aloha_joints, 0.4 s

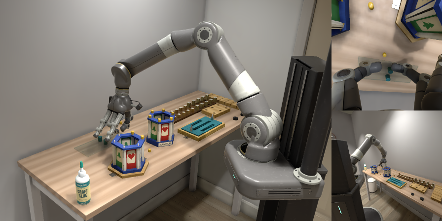R joints 51 38 25 89 -28 65 -98, 580 -307 76, 6 10 -99, 58 81 12, 21, tips 0 -23 158, 30 125 157, 0 21 160, -30 125 157. Torso joints 647. Base. Camera 524 1062 788, -10 -91 -40, -100 9 4
[0.898, 0.666, 0.439, 1.554, -0.484, 1.143, -1.712, 0.14, 0.000, -0.023, 0.158, 0.030, 0.125, 0.157, 0.000, 0.021, 0.160, -0.030, 0.125, 0.157, 0.647, 0.000, 0.000, 0.000]

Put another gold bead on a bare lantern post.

[0.888, 0.734, 0.421, 1.587, -0.474, 1.015, -1.668, 0.14, 0.000, -0.023, 0.157, 0.030, 0.125, 0.157, 0.000, 0.021, 0.160, -0.030, 0.125, 0.157, 0.647, 0.000, 0.000, 0.000]
